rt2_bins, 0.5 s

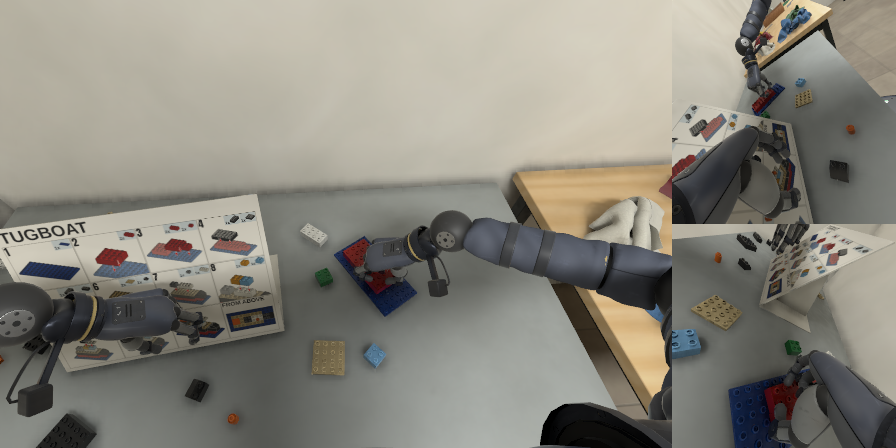R 436 -147 26, 0 1 -100, 30 95 1, 16, tips 17 25 107, 18 67 108, 6 45 63, -10 43 57, -22 42 51. L 328 243 113, 0 0 -100, -27 96 0, 43, tips 15 -17 124, 24 -75 125, 6 -76 126, -10 -40 66, -21 -39 60. Base. Camera 123 -10 665, 60 -8 -79, -13 -99 0

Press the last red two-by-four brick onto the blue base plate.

0 128 128 109 120 130 128 249 128 128 128 128 128 128 128 128 128 128 128 128 128 128 128 128 128 128 128 128 128 140 128 128 128 128 128 128 128 128 128 128 128 128 128 128 128 128 128 128
